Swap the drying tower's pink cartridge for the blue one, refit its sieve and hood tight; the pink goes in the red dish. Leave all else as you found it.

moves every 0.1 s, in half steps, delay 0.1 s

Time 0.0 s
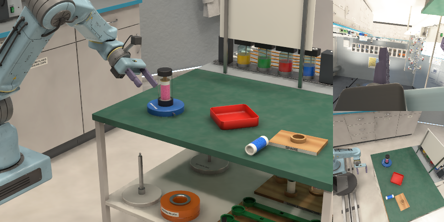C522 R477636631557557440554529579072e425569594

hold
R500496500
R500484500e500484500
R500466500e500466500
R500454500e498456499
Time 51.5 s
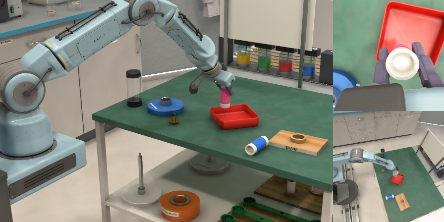C522 R549671708545584532558500418033e476580646

R528546486500506500500e516540503
R511544494
R503536497
R500522500
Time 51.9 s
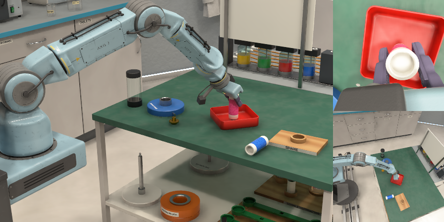C522 R554680705546583530555500416033e481589646

R499510502
R500502500
R500500500
hold
hold
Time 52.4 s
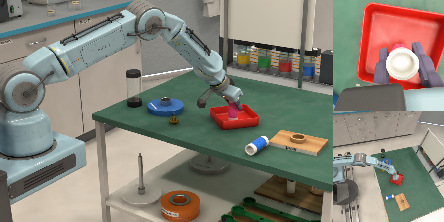C522 R554682705546583530555500416033e481591646

R500500500500500500515
hold
hold
hold
hold
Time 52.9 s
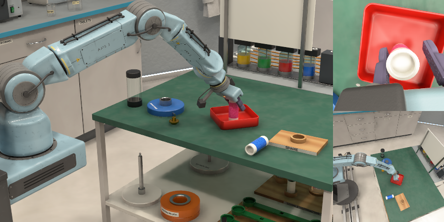C522 R554682705546583530555500416048e481591646

hold
R497500501500500500510
R495496502
R487486501
R477470497
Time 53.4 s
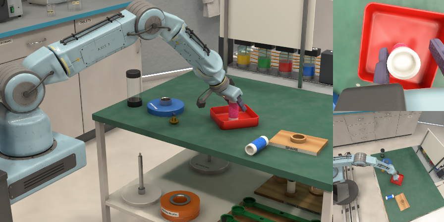C522 R554682705546583530555500416058e481591647

R472456490502502501500
R468448482506506502500
R475452472510516507500
R489466465519528510503
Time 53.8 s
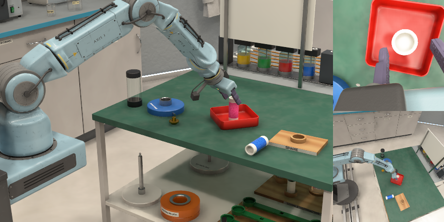C522 R548673703547583531553502415058e476580646

R505482458528538516503
R517494451533548520500
R523500447536554522500
R524504445539554525500
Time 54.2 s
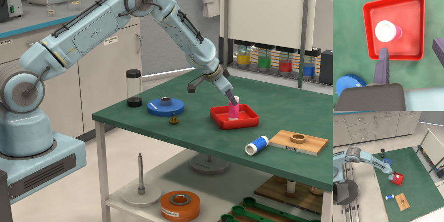C522 R548668694547582533526523406061e476573639

R525504441539554525500
R525506437539554525500
R521508440539552525500
R522508433540554528500
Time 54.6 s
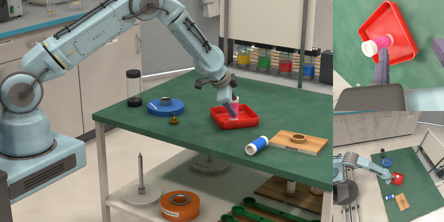C522 R553669682547580538482551416061e481573627

R521510435538552529500
R519510434538552529500
R518512432539552530500
R516514431539552530500
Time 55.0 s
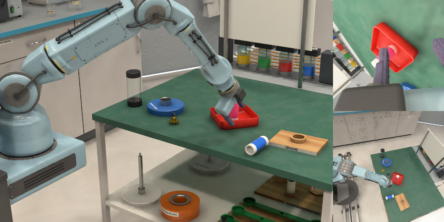C522 R557671668546578542441563449061e486575611

R516516433537550531500
R516518433539550532500
R514518432539550532500
R512518431539550532500
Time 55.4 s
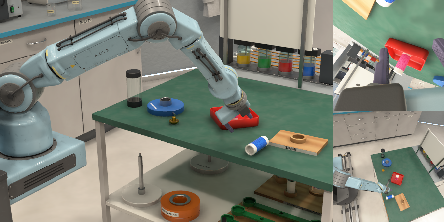C522 R560674653546576547416554494061e490581593

R509518434538548534500
R507522433538548534500
R506520440536546533500
R505518448532540531500
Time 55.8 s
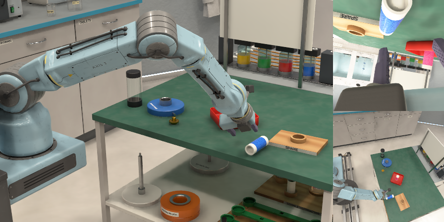C522 R562678639546573551412527540061e490587576

R504514460525530524500
R502510470517522516500
R500506485509512508500
hold
